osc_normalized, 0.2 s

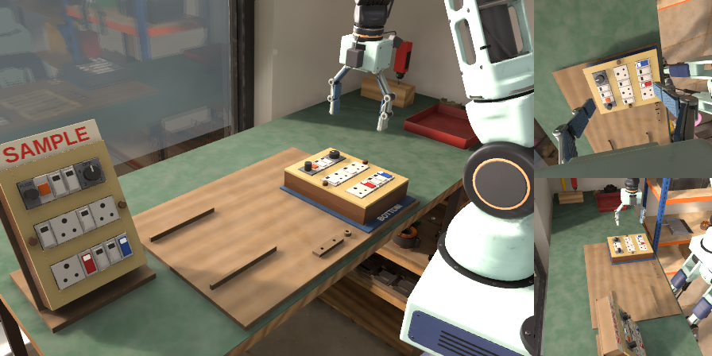R 390 -296 207, 1 0 -100, -98 18 -1, 120. Base. Camera -5 668 611, 48 -73 -49, -83 -56 2

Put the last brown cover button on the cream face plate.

done
